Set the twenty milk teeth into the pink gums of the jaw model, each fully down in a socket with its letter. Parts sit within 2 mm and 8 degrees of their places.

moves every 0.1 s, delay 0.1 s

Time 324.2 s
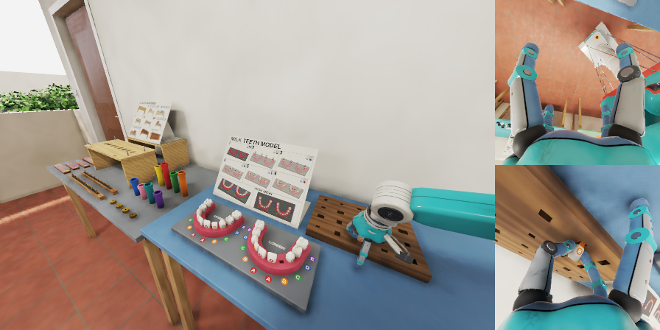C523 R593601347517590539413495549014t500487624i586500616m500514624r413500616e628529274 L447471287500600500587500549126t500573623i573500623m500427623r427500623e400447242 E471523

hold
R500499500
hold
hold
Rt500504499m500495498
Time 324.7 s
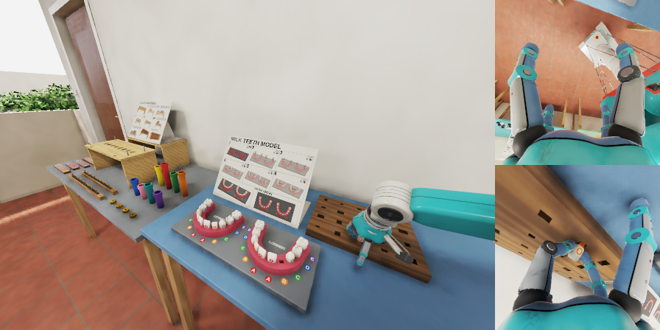C523 R593601347517590539413495549014t500487624i586500616m500514624r413500616e628529274 L447471287500600500587500549126t500573623i573500623m500427623r427500623e400447242 E471523

Rt500501499m500498499
Rt500499500m500501500
Rt500498500m500502500
Rt500497500m500504500
Rt500496500m500505500
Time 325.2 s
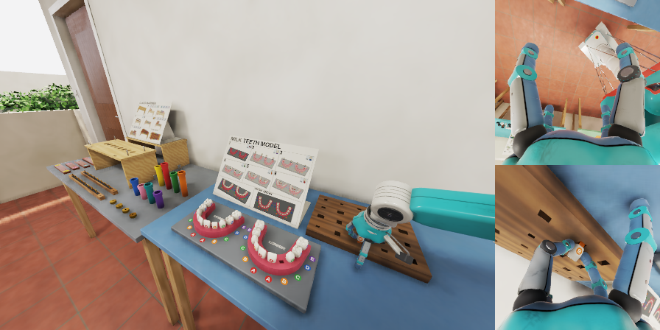C523 R593601347517590539413495549017t500484624i586500616m500515624r413500616e628529274 L447471287500600500587500549126t500573623i573500623m500427623r427500623e400447242 E471523

Rt500492500i505500497m500508500r495500497
Ri507500495r493500495
Rt500496499i508500494r493500494
Ri506500495m500502500r495500495
Rr497500497
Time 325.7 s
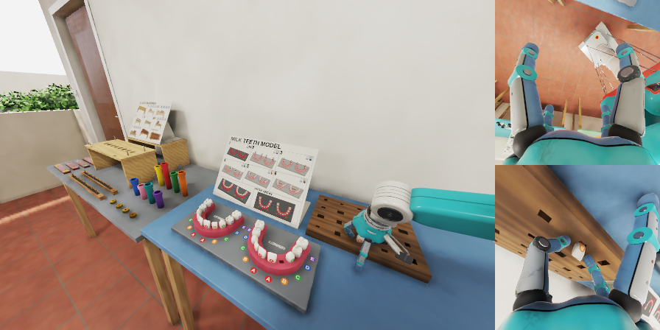C523 R593601347517590539413495549033t500477624i593500611m500523624r407500611e628529274 L447471287500600500587500549126t500573623i573500623m500427623r427500623e400447242 E471523

hold
Ri502500499r494500495
hold
Rr497500497
R500497499r498500498
R500495499i501500499
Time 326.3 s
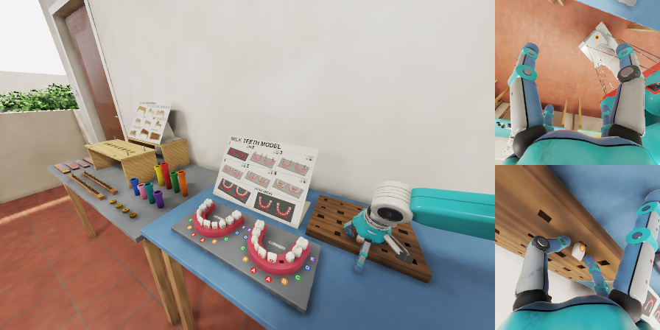C523 R593601347517590539413495549033t500477623i596500609m500523624r404500609e628529274 L447471287500600500587500549126t500573623i573500623m500427623r427500623e400447242 E471523

R501492500r498500498
R501489500r497500497
R500488499
R500489499
R500492499500503501500
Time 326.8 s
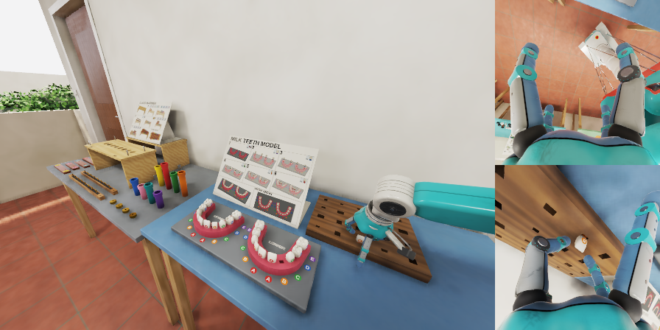C523 R593597347517590539413495549033t500477623i595500610m500523624r406500610e630528275 L447471287500600500587500549126t500573623i573500623m500427623r427500623e400447242 E471523

R500495500499507502500
R500497500499512504500
R500497500498516505500
R500497500498518505500
R500497500498518505500
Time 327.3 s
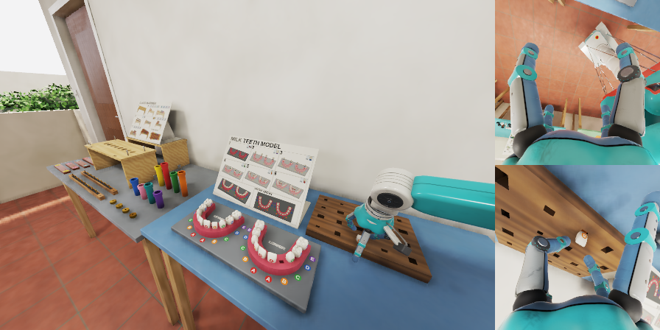C523 R593595347519592534423492564033t500477623i595500610m500523624r406500610e628529275 L447471287500600500587500549126t500573623i573500623m500427623r427500623e400447242 E471523

R500498500498517505500
R500498500498517505500
R500497500498518505500
R500497500498518505500
R500498500498517505500
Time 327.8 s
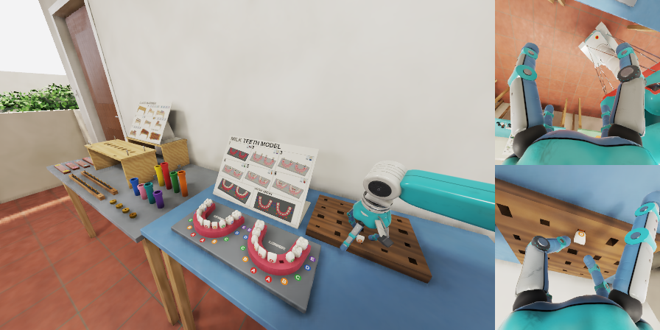C523 R593594347520595524450489586033t500477623i595500610m500523624r406500610e623534275 L447471287500600500587500549126t500573623i573500623m500427623r427500623e400447242 E471523

R501498500498517505500
R500498500498517505500
R500498500498517505500
R500498499498517505500
R501498500498518505500
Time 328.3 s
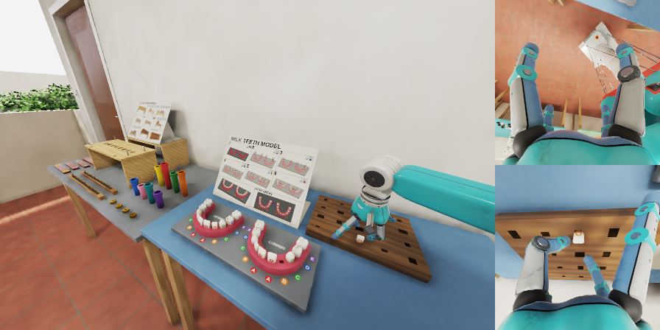C523 R593594347517598514482489598033t500477623i595500610m500523624r406500610e618537276 L447471287500600500587500549126t500573623i573500623m500427623r427500623e400447242 E471523

R501499500498518505500
R501499500498517505500
R500499499498517505500
R500499499498517505500
R501499500498517505500
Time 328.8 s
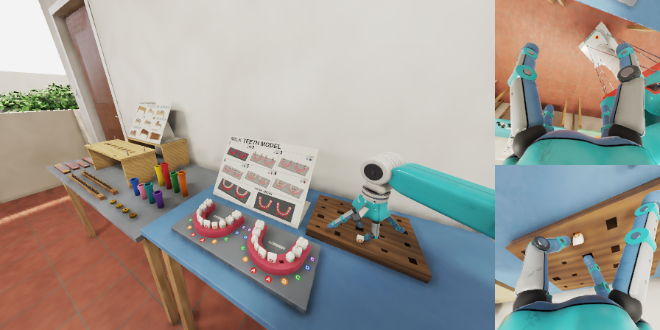C523 R593594347510599505520493598033t500477623i595500610m500523624r406500610e613540277 L447471287500600500587500549126t500573623i573500623m500427623r427500623e400447242 E471523

R501499500498517505500
R501499500499515504500
R501500499499513503500
R501500499499509503500
R500500500499505502500
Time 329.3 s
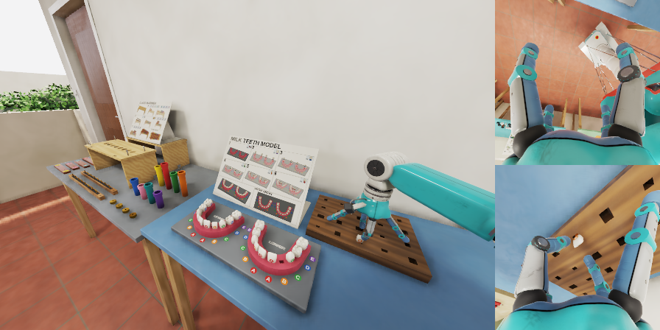C523 R593594347503600501546498589033t500477623i595500610m500523624r406500610e610542277 L447471287500600500587500549126t500573623i573500623m500427623r427500623e400447242 E471523

hold
R500499499500501500500
hold
hold
hold
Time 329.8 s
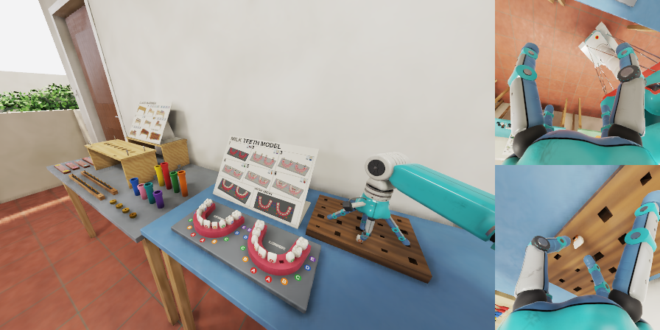C523 R593594347501600500551500586033t500477623i595500610m500523624r406500610e609542277 L447471287500600500587500549126t500573623i573500623m500427623r427500623e400447242 E471523

R501506501t500505500i501500499m500494499r498500498
R502513501
R501513501m500494500
R501510500t500505500m500495500
R500507499t500505500m500496500
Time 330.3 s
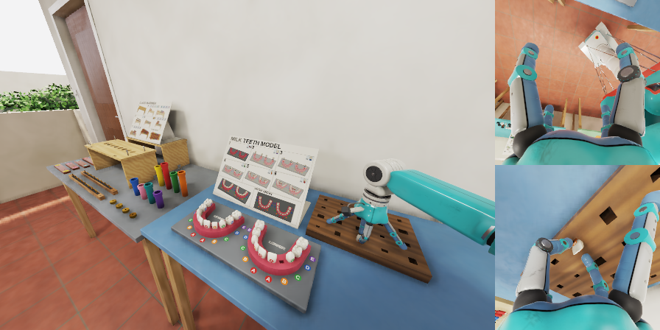C523 R594599348501600500551500586023t500482623i595500610m500518623r406500610e608543277 L447471287500600500587500549126t500573623i573500623m500427623r427500623e400447242 E471523

R500503499m500495500
Rt500505500m500495500
Rt500505500m500495500
Rt500505500m500495500
Rt500500499
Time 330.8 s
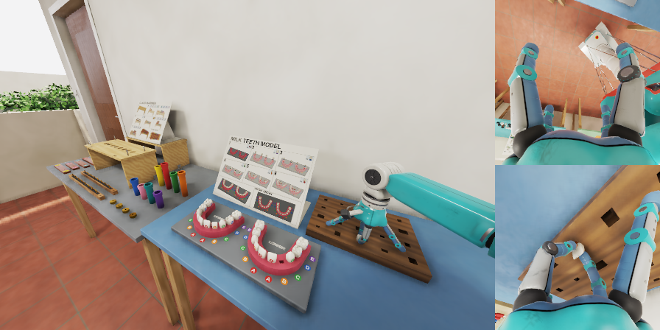C523 R594601348501600500550500586010t500489624i595500610m500512624r406500610e608543277 L447471287500600500587500549126t500573623i573500623m500427623r427500623e400447242 E471523

Rt500504498m500494497r498500498
Rt500508496i499500501m500488493r501500500
R500496499t500511494i496500503m500485490r504500503
R500491499i494500505m500486491r505500504
R501486500t500511494i494500505m500486492r504500503
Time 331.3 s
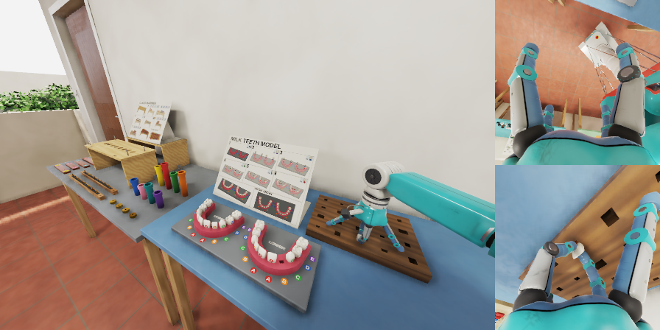C523 R594600348501600500551500586007t500489623i591500613m500510623r412500615e608543277 L447471287500600500587500549126t500573623i573500623m500427623r427500623e400447242 E471523

R500482499i495500504r503500502
R495479498500497500500i495500503
R489478496500494500500
R480480494500491500500
R471482492500489500500i495500503r498500499
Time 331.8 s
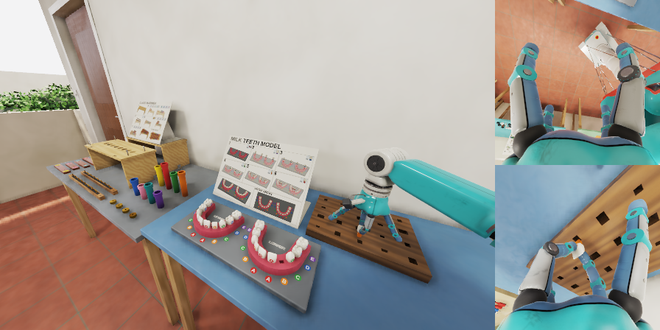C523 R590590347501600500545499589007t500490623i585500617m500510623r417500619e610542277 L447471287500600500587500549126t500573623i573500623m500427623r427500623e400447242 E471523

R461484489500489500500
R454488486500489500500i494500503
R451491485500489500500
R450492486500489500500
R450495486500489500500i497500501
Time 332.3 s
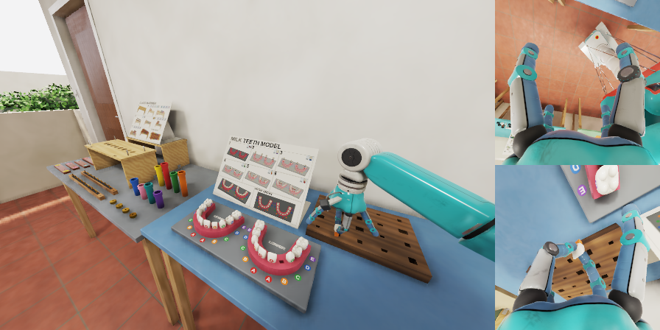C523 R567584340502600501525499597007t500490623i578500621m500510623r415500618e604545279 L447471287500600500587500549126t500573623i573500623m500427623r427500623e400447242 E471523

R450498485500489500500
R450499485500490500500
R451498486500489501500
R457499487500489501500
R464500489500490500500
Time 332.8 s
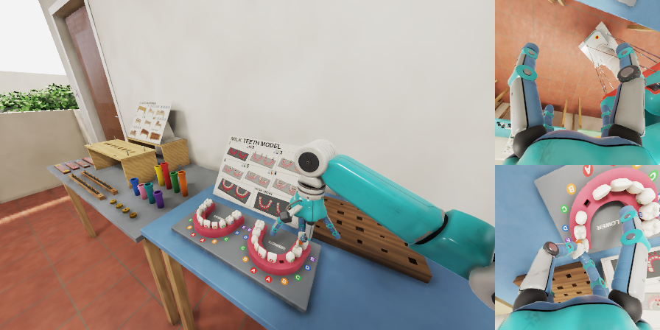C523 R537583331501600501502499600007t500490623i576500621m500510623r415500618e587548283 L447471287500600500587500549126t500573623i573500623m500427623r427500623e400447242 E471523

R474500492500491500500
R485500495500494501500
R493500497500497501500
hold
hold
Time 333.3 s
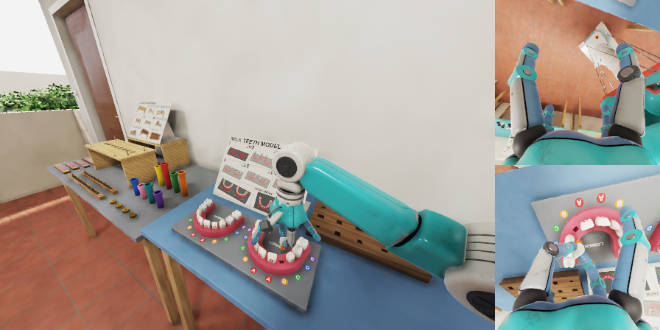C523 R529584329501600501492499600007t500490623i576500621m500510623r415500618e583548284 L447471287500600500587500549126t500573623i573500623m500427623r427500623e400447242 E471523

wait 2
R500501496500499499500
R500504493499498498500
R500508495
R500511498
R501513499
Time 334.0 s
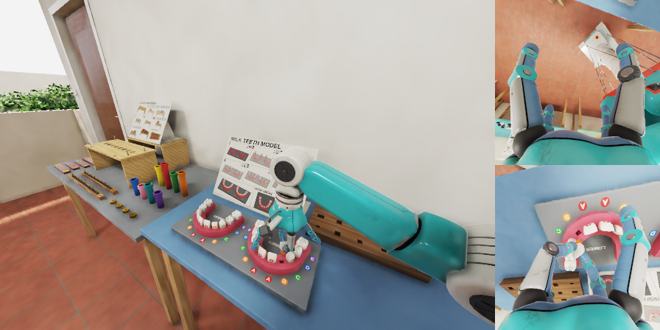C523 R529586327503600500491500600007t500490623i576500621m500510623r415500618e583548283 L447471287500600500587500549126t500573623i573500623m500427623r427500623e400447242 E471523

R501513500
R500512499
R500511499
R501510500
R501509500
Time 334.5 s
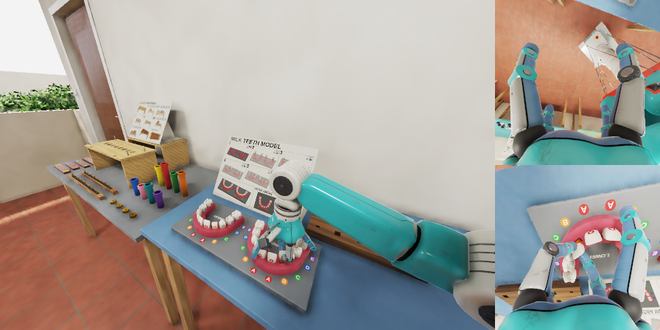C523 R529594327503600500491500600007t500490623i576500621m500510623r415500618e583549281 L447471287500600500587500549126t500573623i573500623m500427623r427500623e400447242 E471523

R501507499
R500504499
R500502500
R501500500
hold
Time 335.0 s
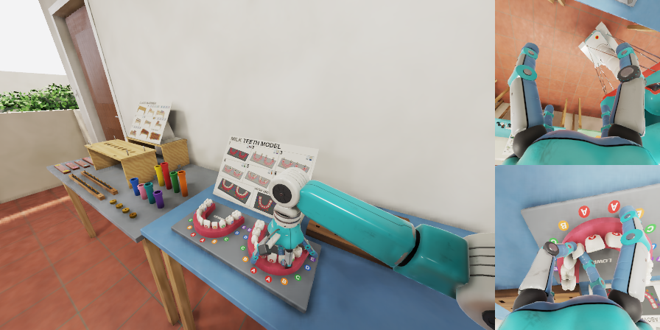C523 R529598327503600500491500600007t500490623i576500621m500510623r415500618e583549281 L447471287500600500587500549126t500573623i573500623m500427623r427500623e400447242 E471523

hold
Rt500508496m500489494
R501498500t500503499m500496499
Rt500499500m500501500
Rt500498500m500502500
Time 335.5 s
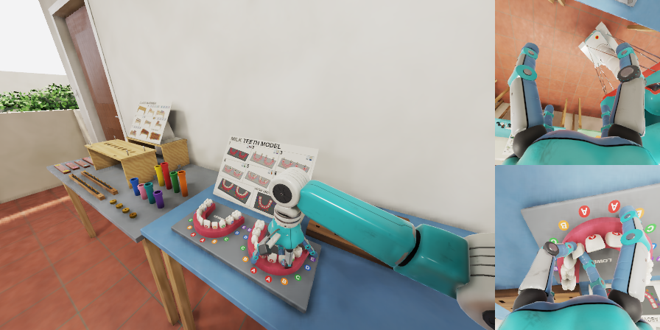C523 R529597327503600500491500600008t500489623i576500621m500511623r415500618e583549281 L447471287500600500587500549126t500573623i573500623m500427623r427500623e400447242 E471523

R500497499t500497499m500503499
R500494499t500496499m500504499
R500487499t500488500i509500495m500512500r494500496
R501481500t500481501i512500494m500520501r492500494
R503482501t500475501i515500491m500526501r494500495
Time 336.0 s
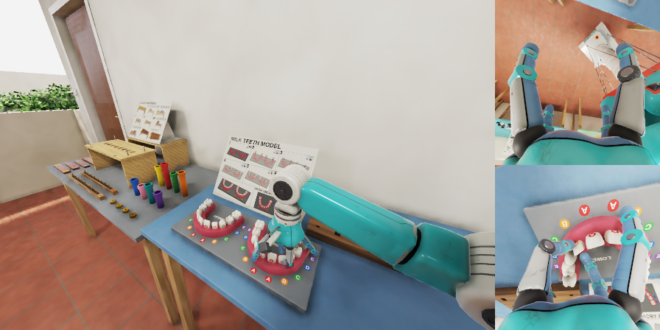C523 R529595327503600500491500600019t500483623i577500621m500516622r415500617e583549281 L447471287500600500587500549126t500573623i573500623m500427623r427500623e400447242 E471523

R507484503t500473500i513500491m500528500
R515484507t500472500m500529500r497500497
R522482511t500473499i506500495m500529499
R527482513t500477500m500525500r495500496
R530483514t500485500m500518499e522491508
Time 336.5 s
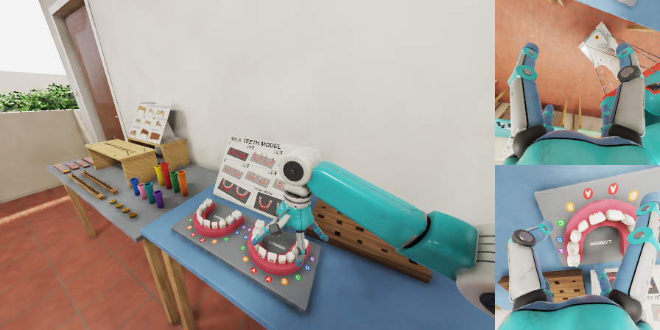C523 R535586330503600500491500600097t500443624i594500610m500555624r411500615e587548284 L447471287500600500587500549126t500573623i573500623m500427623r427500623e400447242 E471523

R532484515t500493500e529486512
R534484517t500496499e535480516
R536485518t500498499r497500497e539473518
R537485519r497500497e541467518
R538485519e537469513
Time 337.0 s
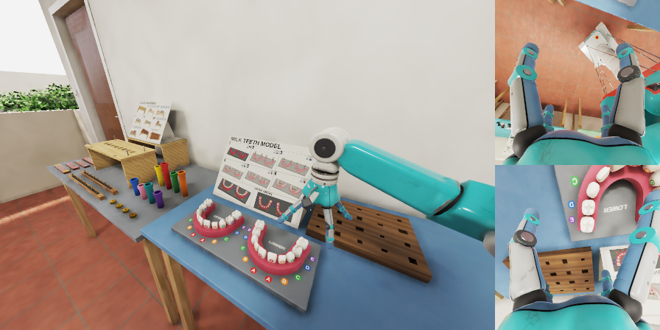C523 R553577340503600500491500600126t500427623i596500609m500573623r408500612e604538291 L447471287500600500587500549126t500573623i573500623m500427623r427500623e400447242 E471523

R538486519e528477506
R534488517
R527490513
R518494508501500500500
R511496505
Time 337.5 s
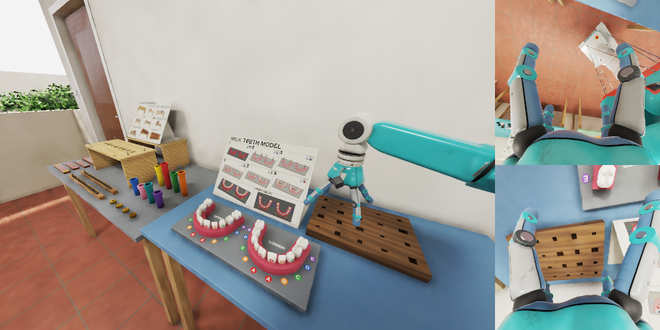C523 R572571349503600500491501600126t500427623i596500609m500573623r409500613e617526295 L447471287500600500587500549126t500573623i573500623m500427623r427500623e400447242 E471523

R505497502
R502498501
hold
hold
hold
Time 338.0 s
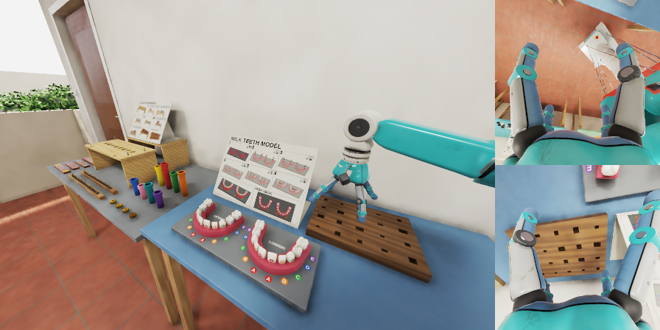C523 R575570351503600501491500600126t500427623i596500609m500573623r409500613e619525295 L447471287500600500587500549126t500573623i573500623m500427623r427500623e400447242 E471523

hold
hold
hold
hold
hold
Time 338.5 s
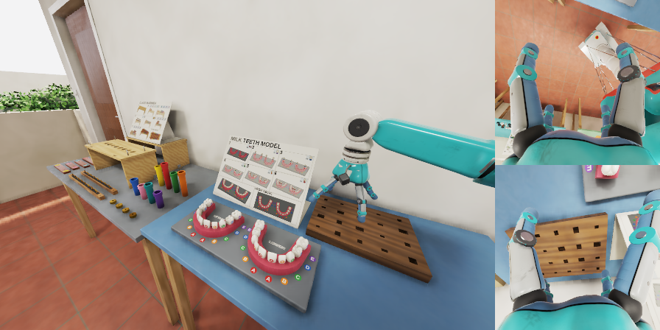C523 R575570351503600501491500600126t500427623i596500609m500573623r409500613e619525295 L447471287500600500587500549126t500573623i573500623m500427623r427500623e400447242 E471523

hold
hold
hold
hold
hold
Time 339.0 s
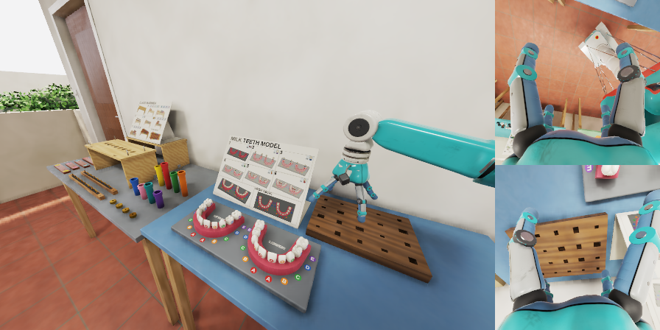C523 R575570351503600501491500600126t500427623i596500609m500573623r409500613e619525295 L447471287500600500587500549126t500573623i573500623m500427623r427500623e400447242 E471523

done
